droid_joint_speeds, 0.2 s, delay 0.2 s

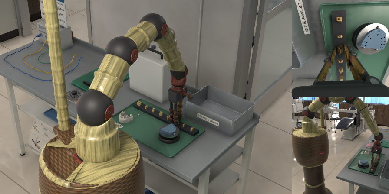R joints -31 52 24 70 0 34 -80, 603 349 44, -1 -1 -100, -93 -36 1, 31. Torso joints 418. Base. Camera -417 -1181 1355, 41 74 -54, 88 -48 0

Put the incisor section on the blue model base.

[0.00, -0.01, 0.01, 0.02, 0.03, -0.04, -0.03, 0.92, 0.000, 0.000, 0.000, 0.00]
